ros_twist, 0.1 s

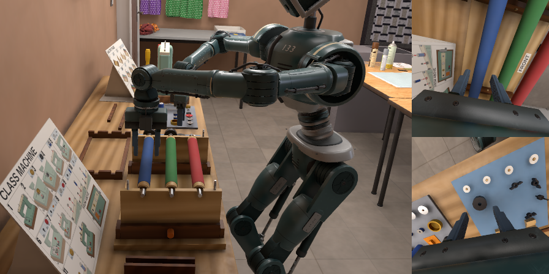R 375 -316 92, 0 0 -100, 33 94 0, 56. L 574 184 184, 0 0 -100, -99 16 0, 46. Base. Camera 700 1243 651, -25 -90 -37, -97 25 5

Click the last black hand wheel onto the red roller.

right_twist: {linear: {x: -0.002, y: -0.003, z: -0.060}, angular: {x: 0.00, y: 0.00, z: 0.00}}
right_gripper: {position: 0.056}
left_twist: {linear: {x: 0.000, y: 0.000, z: 0.000}, angular: {x: 0.00, y: 0.00, z: 0.00}}
left_gripper: {position: 0.046}
cmd_vel: {linear: {x: 0.000, y: 0.000}, angular: {z: 0.00}}
